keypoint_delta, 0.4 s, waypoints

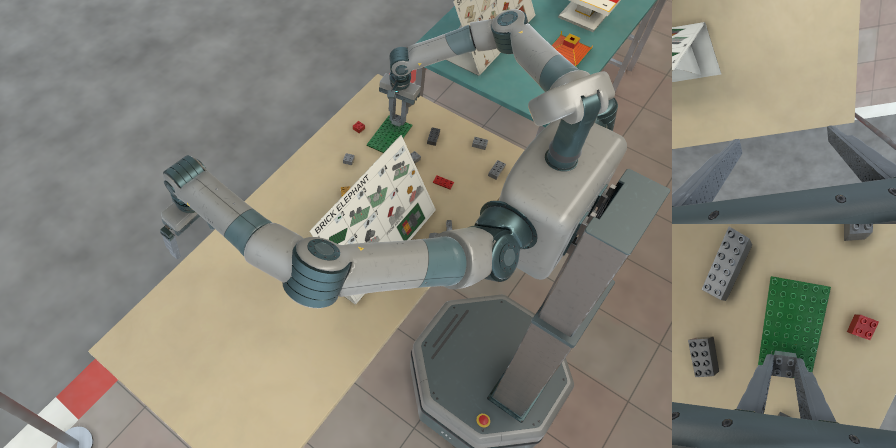R 147 1609 1470, 0 100 0, -86 0 51, 31. L -376 1203 762, -16 98 13, -63 0 -78, 128. Base. Camera 1658, -4 84 54, 100 4 0

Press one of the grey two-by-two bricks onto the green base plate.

R498512502490500507507500498 L500500501501499497501500498 B500500500
